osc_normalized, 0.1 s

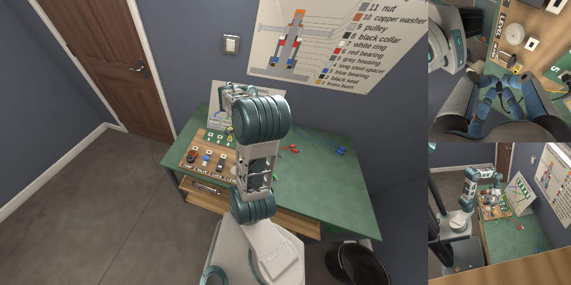R 405 133 170, -28 -39 -88, 90 -42 -10, 20, tips 0 -19 158, 18 0 157, 0 20 158, -20 0 158. Base. Head 20 52. Camera 11 188 706, 58 21 -79, 33 -94 0

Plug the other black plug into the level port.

[0.022, 0.069, 0.000, -0.042, -0.118, -0.064, 0.94, 0.000, 0.000, 0.000, 0.000, 0.000, 0.000, 0.000, 0.000, 0.000, 0.000, 0.000, 0.000, 0.000, 0.000, 0.000, 0.000, 0.000]
